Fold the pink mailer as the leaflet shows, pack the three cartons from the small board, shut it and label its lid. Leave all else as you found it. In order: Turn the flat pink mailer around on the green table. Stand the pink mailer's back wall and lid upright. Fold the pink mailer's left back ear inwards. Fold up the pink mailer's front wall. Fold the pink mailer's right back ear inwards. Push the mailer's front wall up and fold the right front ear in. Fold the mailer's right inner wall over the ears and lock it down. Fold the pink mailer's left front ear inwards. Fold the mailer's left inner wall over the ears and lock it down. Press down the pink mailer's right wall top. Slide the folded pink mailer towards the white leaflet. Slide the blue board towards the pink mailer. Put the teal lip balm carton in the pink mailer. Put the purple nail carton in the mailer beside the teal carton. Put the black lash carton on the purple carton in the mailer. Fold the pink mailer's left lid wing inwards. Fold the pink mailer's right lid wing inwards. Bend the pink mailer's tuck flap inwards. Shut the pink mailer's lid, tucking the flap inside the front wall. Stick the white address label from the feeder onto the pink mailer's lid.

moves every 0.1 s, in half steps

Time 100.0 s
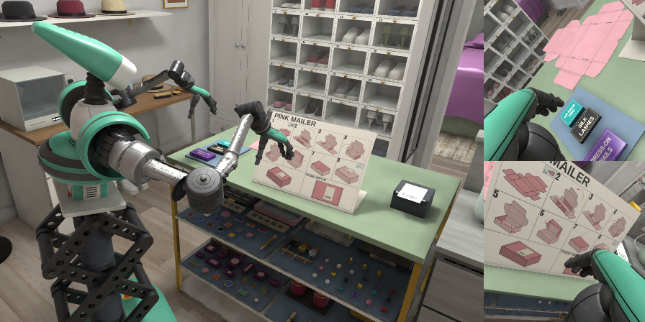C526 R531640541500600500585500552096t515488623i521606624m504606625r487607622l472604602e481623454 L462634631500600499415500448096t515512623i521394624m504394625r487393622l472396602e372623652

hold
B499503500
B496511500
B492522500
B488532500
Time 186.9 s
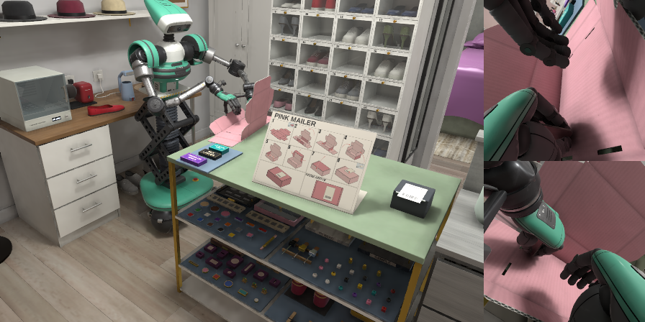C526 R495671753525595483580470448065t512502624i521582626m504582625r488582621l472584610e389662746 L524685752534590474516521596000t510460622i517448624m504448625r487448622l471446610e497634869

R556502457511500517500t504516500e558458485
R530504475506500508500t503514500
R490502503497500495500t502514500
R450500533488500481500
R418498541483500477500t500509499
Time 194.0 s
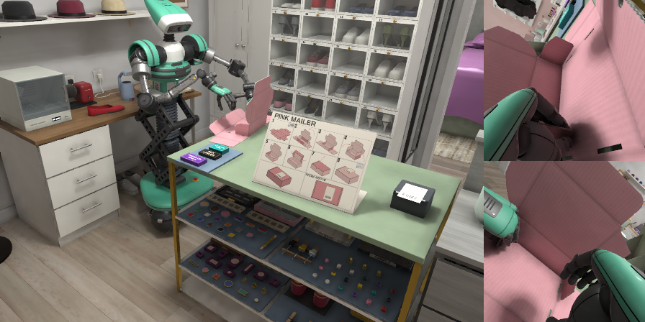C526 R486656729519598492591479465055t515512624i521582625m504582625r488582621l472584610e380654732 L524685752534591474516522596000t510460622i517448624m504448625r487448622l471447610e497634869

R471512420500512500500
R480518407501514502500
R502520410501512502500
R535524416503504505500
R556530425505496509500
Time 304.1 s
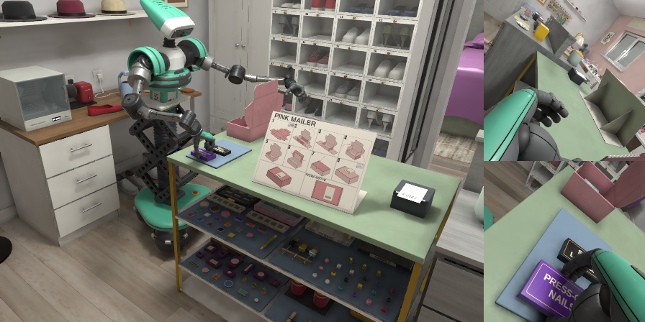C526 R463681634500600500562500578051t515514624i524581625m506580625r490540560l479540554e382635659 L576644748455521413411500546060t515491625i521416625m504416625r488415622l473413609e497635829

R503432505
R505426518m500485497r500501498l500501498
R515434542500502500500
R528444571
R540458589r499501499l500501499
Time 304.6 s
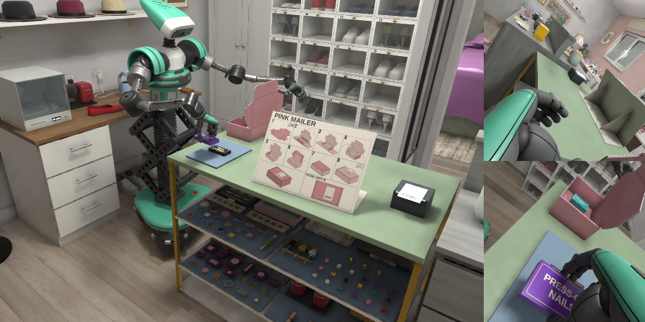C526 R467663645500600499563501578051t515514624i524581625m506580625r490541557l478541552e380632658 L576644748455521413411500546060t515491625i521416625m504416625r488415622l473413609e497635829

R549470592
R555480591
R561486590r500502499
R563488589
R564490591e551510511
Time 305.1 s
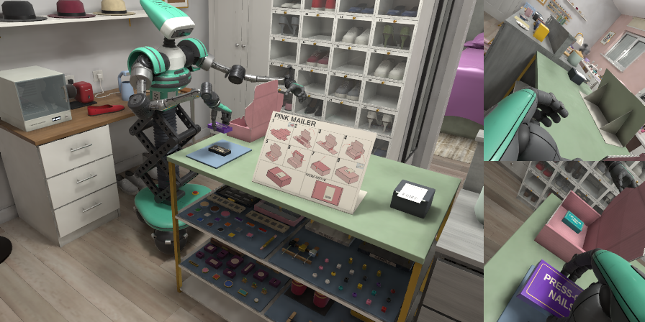C526 R481659668499600500563501578051t515514624i524581625m506580625r490543556l478542551e389635660 L576644748455521413411500546060t515491625i521416625m504416625r488415622l473413609e497635829

R566494590
R565496588
R562498587
R562500587
R566502587
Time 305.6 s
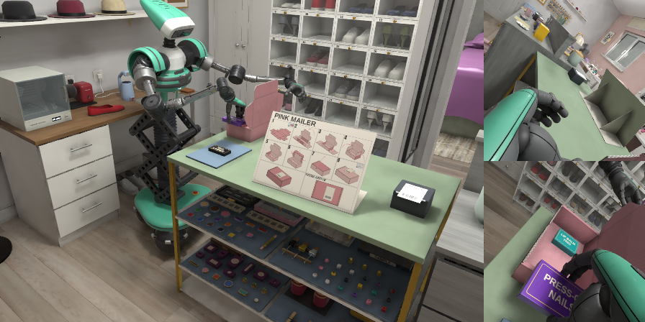C526 R498658692499600500563501578051t515514624i524581625m506580625r490543556l478542551e405638666 L576644748455521413411500546060t515491625i521416625m504416625r488415622l473413609e497635829

R567504584
R570510581
R570522576
R557538560
R534556534
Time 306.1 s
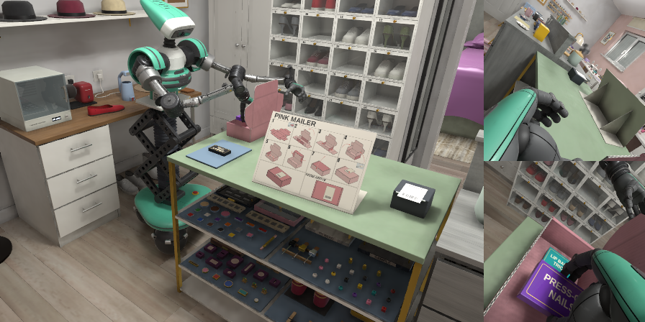C526 R514665710499600500563501578051t515514624i524581625m506580625r490543556l478542551e422639677 L576644748455521413411500546060t515491625i521416625m504416625r488415622l473413609e497635829

R515568512
R505572502
R501564502
R501550502
R500536500
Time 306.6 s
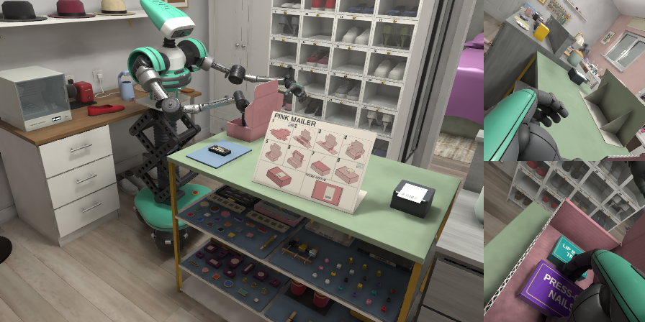C526 R516680711500600500563500578051t515514624i524581625m506580625r490543556l478542551e421644680 L576644748455521413411500546060t515491625i521416625m504416625r488415622l473413609e497635829

R499526498
R497516499
hold
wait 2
Rt501514499i500494500m500493499
Rt500501500i500500501m500500501
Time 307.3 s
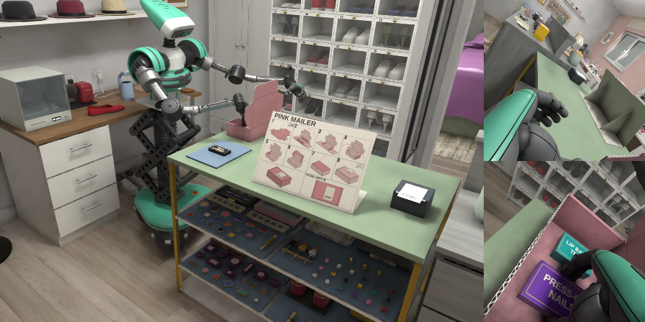C526 R516683711500600500563500578052t515513624i524580625m506580625r490543556l478542551e420645681 L576644748455521413411500546060t515491625i521416625m504416625r488415622l473413609e497635829

Rt500499500i500501500m500501500
Rt500499500i500502500m500502500
R500506500t500499500i500503500m500503500
Rt500499500i500504500m500504500
Rt500493500i500510500m500509501r500498504l501498502
Rt500493499i500511499m500510500r500499503l500499503
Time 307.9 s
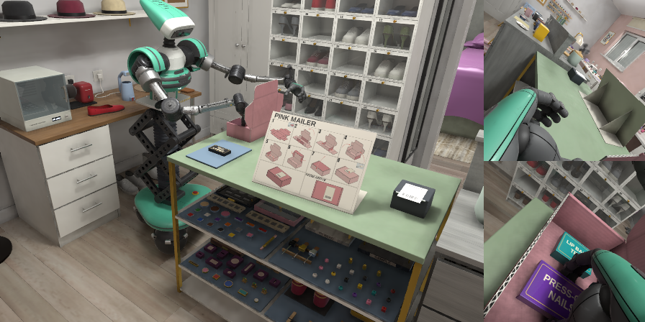C526 R515683711500600500563500578063t515507625i524587626m506584625r490542558l478541552e420645681 L576644748455521413411500546060t515491625i521416625m504416625r488415622l473413609e497635829

Rt500493499i500510499m500510500r500498507l501498505
Rt500498500i500503500m500510501r500500504l500499503
Rt500501501i500497501m501509501r500500504
Rr500500502l500500502
R498490501t500502500i500496500m501507501r500500502
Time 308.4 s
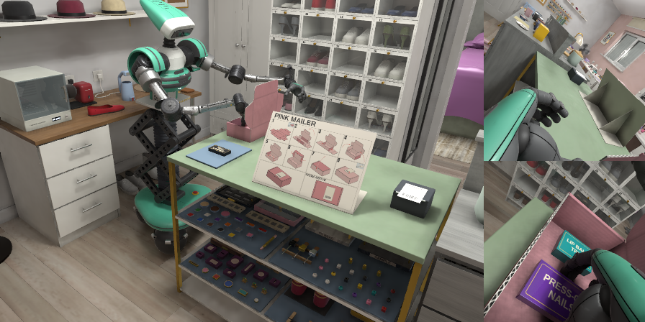C526 R516683711501600500563499577071t515504625i524590626m506590625r490542563l478540556e420645681 L576644748455521413411500546060t515491625i521416625m504416625r488415622l473413609e497635829

R498466501i500499500m500502501r500499503l501499504
R500432500t500505500i500499500m500495500r500499502l501499502e508472485
R495402498500502500500t501515500i500494500m499487499r500499499l501500499
R485398492t500499500i500499500m500499500r500500501l500500501
R474416484t500499500i500499500m500499500r500500501l500500501
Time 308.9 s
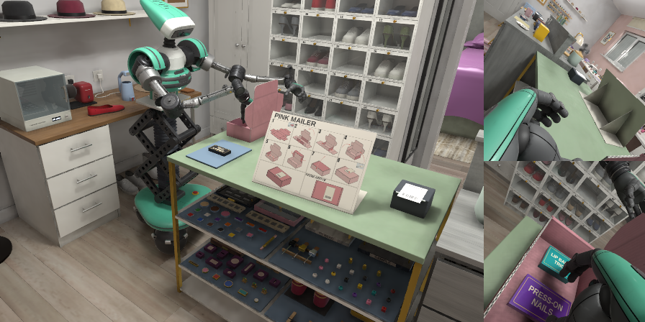C526 R513663710500600500564500577060t515512625i524586626m506587625r490540565l479539559e421639677 L576644748455521413411500546060t515491625i521416625m504416625r488415622l473413609e497635829

R461444464t499491500i500503500m500503500
R444464437t500496500
R430482415
R427492405
R430498406
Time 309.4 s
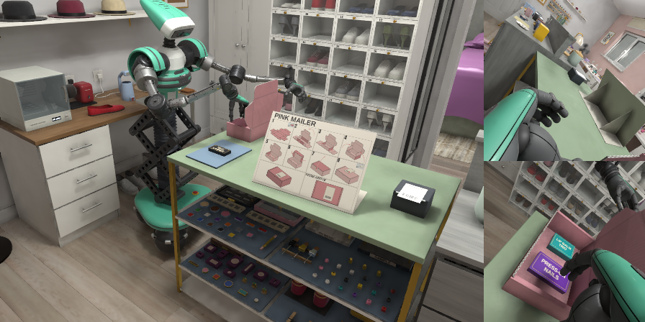C526 R500656694501600500564500577067t515506625i524588626m506588625r490540566l479539560e409638667 L576644748455521413411500546060t515491625i521416625m504416625r488415622l473413609e497635829

R435498408
R440500407
R446500406
R454502404499498503500
R464500402500496500500
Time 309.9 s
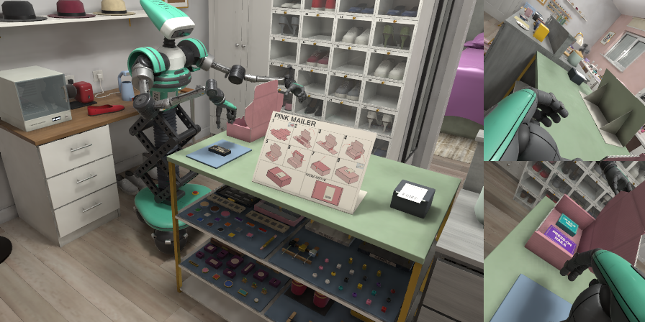C526 R484656667500600500563500578067t515506625i524588626m506588625r490540566l479539560e395635661 L576644748455521413411500546060t515491625i521416625m504416625r488415622l473413609e497635829

R473500397500494500500e496474488
R482500394500494500500e513470491
R489502415
R494502458498498501500
hold
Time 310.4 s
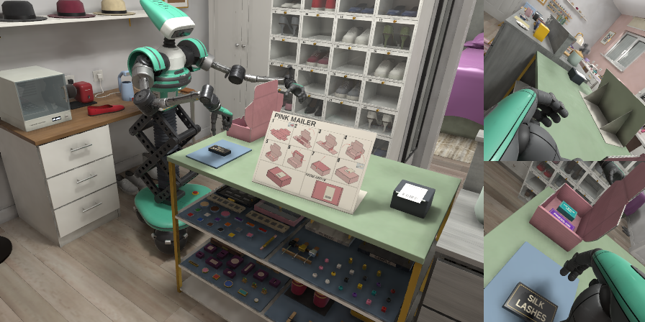C526 R481657648500600501560499580067t515506625i524588626m506588625r490540566l479539560e396630659 L576644748455521413411500546060t515491625i521416625m504416625r488415622l473413609e497635829

R501498502
hold
hold
R501540502500502500500t500501500m500499500
R499578503500504500500t500506500i500497500m500496500r500500498l500500499
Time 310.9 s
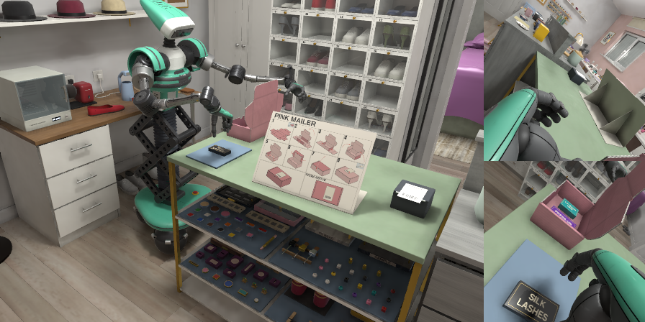C526 R481662648500600500561500579067t515506625i524588626m506588625r490540566l479539560e396631659 L576644748455521413411500546060t515491625i521416625m504416625r488415622l473413609e497635829

R499592503501504502500t500501500i500499500m500499500r500500499l501500500
R500578500500504500500t500507500i500496500m500496500r500500498l500500499
R500564500t500497500i500501500m500502500r500500501l500500501
R498550501
R498536501m500502500
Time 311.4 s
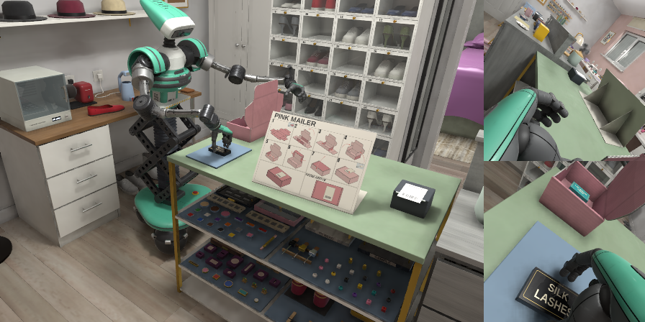C526 R482678648500600500563500578063t515508625i524586626m506587625r490540566l478539560e394637662 L576644748455521413411500546060t515491625i521416625m504416625r488415622l473413609e497635829

R498524501
R500512500
hold
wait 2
Rt500504500i500495500m500495501
Rt500510500i500490500m500489501
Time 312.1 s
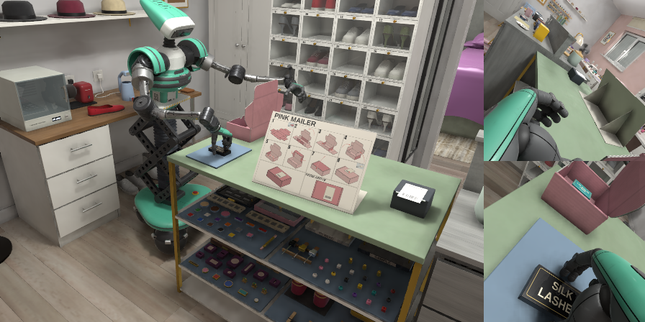C526 R481681648501600500563499578065t515506625i524586626m506587625r490540566l478539560e394638662 L576644748455521413411500546060t515491625i521416625m504416625r488415622l473413609e497635829

Rt500510500i500489500m500488501
Rt500510500i500488500m500488500
Rt500509500i500495500m500494500
Rt500499499i500499499m500499499
Rt501509499i499495499m500495499r500500499l501500498
Rt501518496i499490498m500490497r500500497l501500497
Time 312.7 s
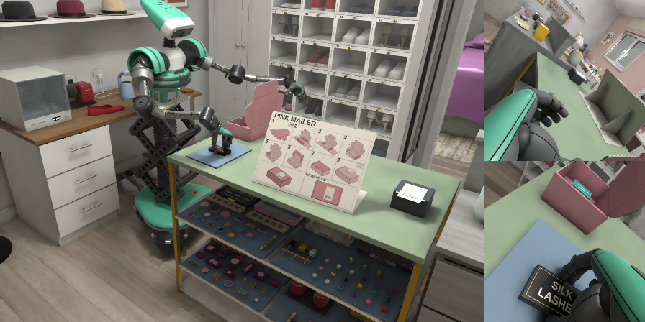C526 R482681648501600500563500578047t515514624i524576625m506577625r490540566l479539560e394638662 L576644748455521413411500546060t515491625i521416625m504416625r488415622l473413609e497635829

Rt502526495i499487498m499487497
Rr500500497l501500497
Rt502527494i499485497m499486496r500500497
Rl501500497
Rr500500497
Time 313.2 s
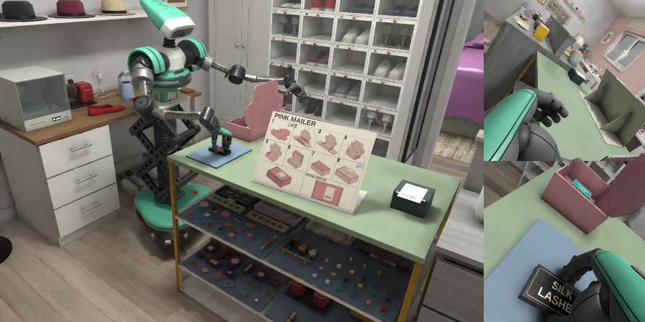C526 R482681648500600500563500578044t515516624i524574625m506575625r490540561l480539555e394638662 L576644748455521413411500546060t515491625i521416625m504416625r488415622l473413609e497635829

hold
R497488499r500501497l500500498
R497462499
R501440502
R501436506m500487497r499501498l500501499
R502440529
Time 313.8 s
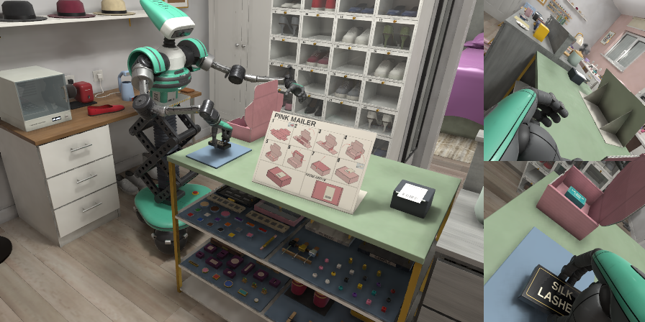C526 R481672649500600500563500578044t515516624i524574625m506575625r490541558l479539552e394636661 L576644748455521413411500546060t515491625i521416625m504416625r488415622l473413609e497635829

R504446563500502500500e483492493
R508454588
R515462592r500501499l500501499
R525470591
R533476589
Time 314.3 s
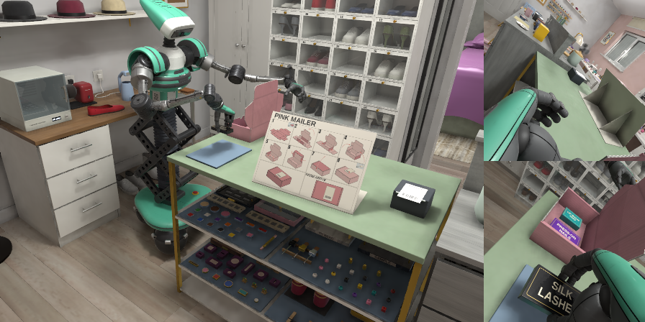C526 R484660669500600499563500577044t515516624i524574625m507575625r490542556l478541551e393636661 L576644748455521413411500546060t515491625i521416625m504416625r488415622l473413609e497634829

R541482587
R547492581
R552498581
R555500579
R559502577
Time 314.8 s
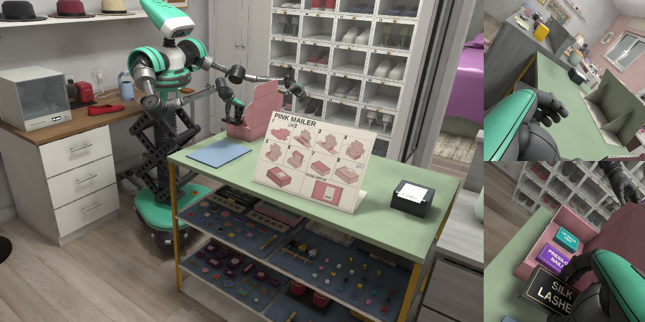C526 R496658690500600500563500577044t515516624i524574625m507575625r490542556l478541551e405638666 L576644748455521413411500546060t515491625i521416625m504416625r488415622l473413609e497634829

R562504574
R564508575
R566518574
R557532560
R538546538
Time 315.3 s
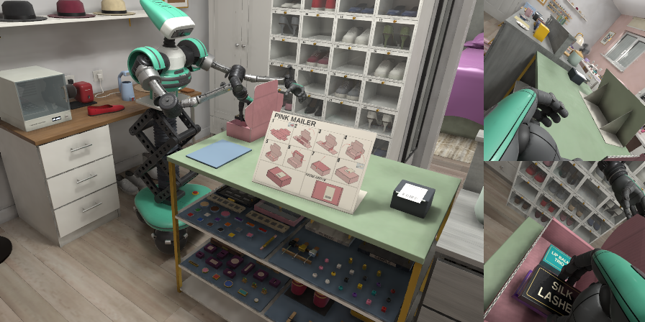C526 R512662709499600500563500578044t515516624i524574625m507575626r490542556l478541551e421639676 L576644748455521413411500546060t515491625i521416625m504416625r488415622l473413609e497635829

R519554519
R508558507
R502552504e493514504
R500542500
R499530498
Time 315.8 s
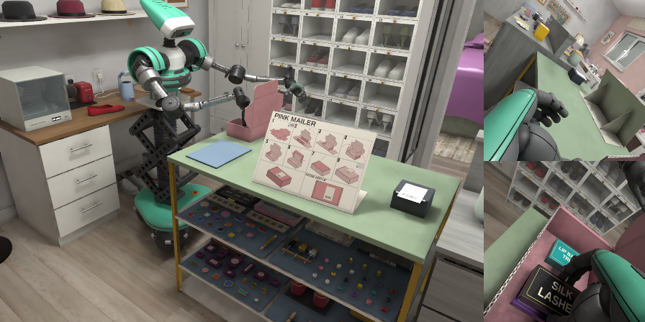C526 R515676712500600500563500577044t515516624i524574625m507575626r490542556l478541551e421642679 L576644748455521413411500546060t515491625i521416625m504416625r488415622l473413609e497635829

R500522500
R500512500
hold
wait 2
Rt501514498i499493499m500494499
Rt499500500i500500501m500499500
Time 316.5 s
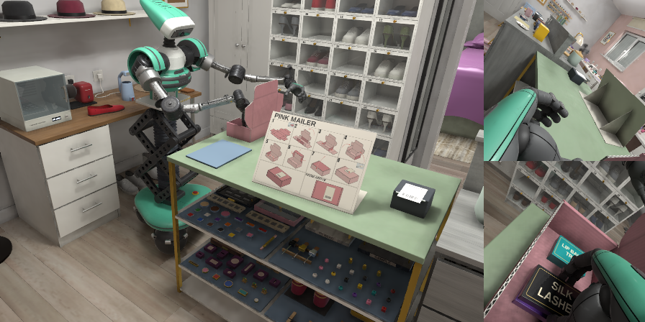C526 R516678712501600500563499577043t515516624i524574625m507574625r490542556l478541551e421643680 L576644748455521413411500546060t515491625i521416625m504416625r488415622l473413609e497635829

Rt500499500i500501500m500501500
Rt500499500i500502500m500502500
Rt500499500i500502499m500503500
Rt500499500i500503500m500504501
Rt500494500i500509500m500511501r500500503l500500502
Rt500493500m500513501r500499504l500499503
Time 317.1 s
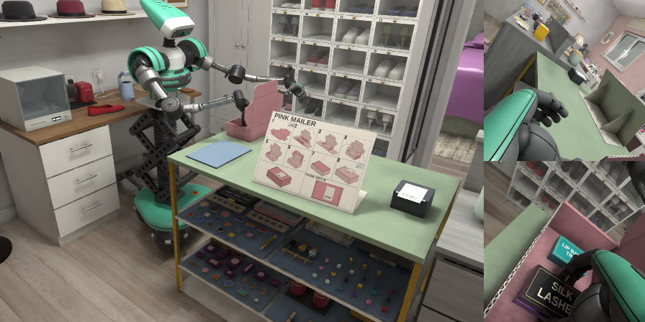C526 R516678712501600500563500577052t515511625i524579625m506577625r490542557l478541551e421643680 L576644748455521413411500546060t515491625i521416625m504416625r488415622l473413609e497635829

Rt500496500m500514501r500497504l501498506
Rt500500499m500504500r500499505
Rt500502500m500498500l500500503
Rr500500504l500500503
R498486501r500500502l500500502
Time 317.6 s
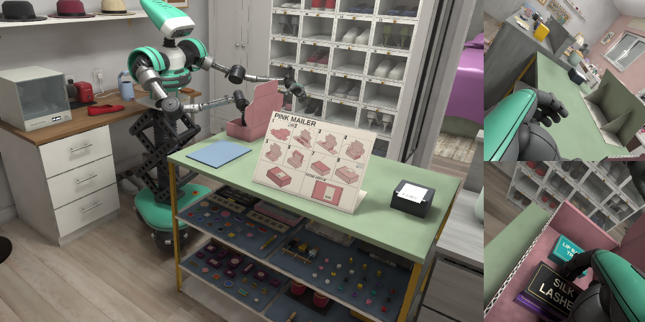C526 R516679712500600500563500577063t515508624i524585625m507586626r490541563l478539558e421644680 L576644748455521413411500546060t515491625i521416625m504416625r488415622l473413609e497635829

R500462500r500500502
R497430504500506500500r500500502
R493404513500518500500
R490406519498526501500
R491430516500530500500l500500501
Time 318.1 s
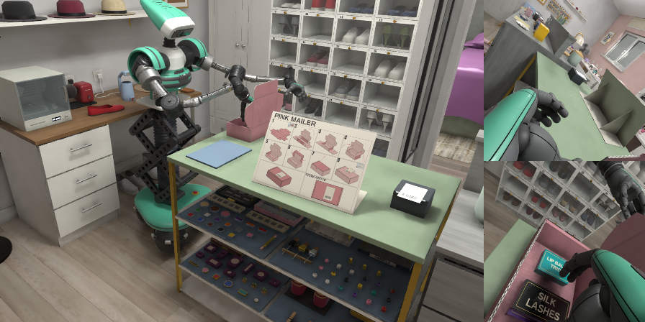C526 R515663713501600500569500572062t515508625i524585625m507586626r490540566l478539559e422639677 L576644748455521413411500546060t515491625i521416625m504416625r488415622l473413609e497635829

R495458512500532500500
R497472508500532500500
R497478508500530500500
R497482506499530498500
R498482505499532498500
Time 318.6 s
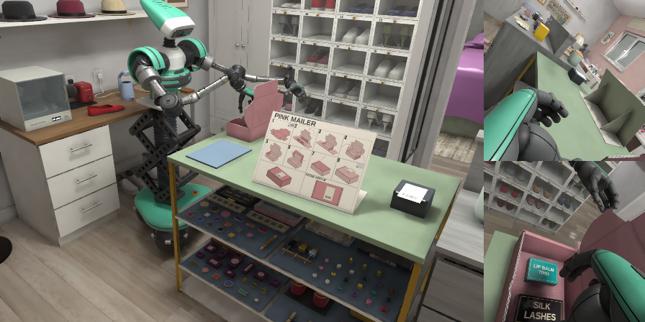C526 R513653716501600500588500548062t515508625i524585625m507586626r490540566l478539560e420638676 L576644748455521413411500546060t515491625i521416625m504416625r488415622l473413609e497635829

R498482505501532497500
R499484507501532497500
R498486505499530498500
R501486506499530498500
R501486506499532498500
